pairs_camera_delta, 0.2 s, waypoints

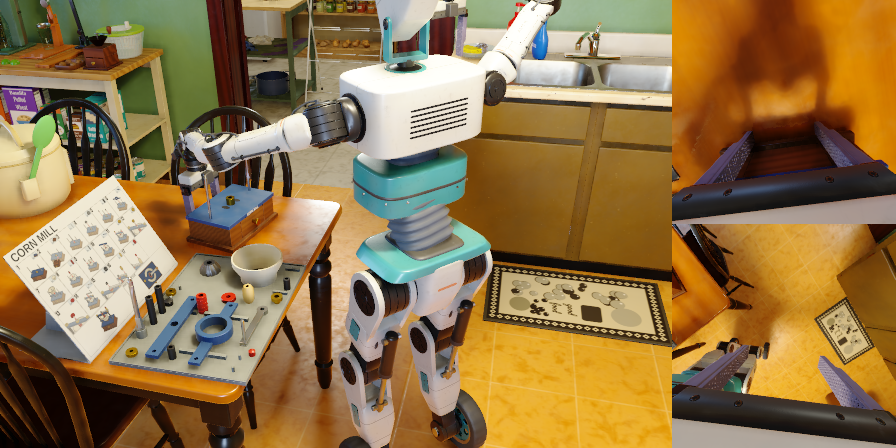R 324 -517 1960, 3 87 49, 86 -27 43, 128. L -406 -23 2005, 7 88 47, 46 -45 77, 110. Base. Camera 1732, -3 -87 -49

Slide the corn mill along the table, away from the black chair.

R: position x=+0 y=+0 z=+0 | L: position x=+2 y=+7 z=+3 rotation rx=+0.1 ry=-0.1 rz=+0.1 | base forward=+0 left=+0 turn_left=+0.0
